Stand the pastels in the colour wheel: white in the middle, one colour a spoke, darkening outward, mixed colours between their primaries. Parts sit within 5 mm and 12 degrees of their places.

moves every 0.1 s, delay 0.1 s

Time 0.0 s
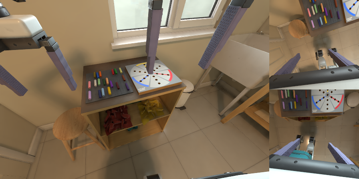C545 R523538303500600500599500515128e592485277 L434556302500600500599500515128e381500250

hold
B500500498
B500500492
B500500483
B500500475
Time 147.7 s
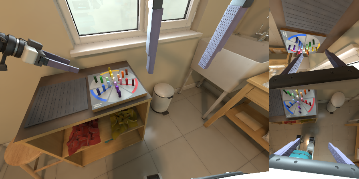C545 R523538303500600500599500515128e592485276 L420572359549571550428500570100e370542254

done
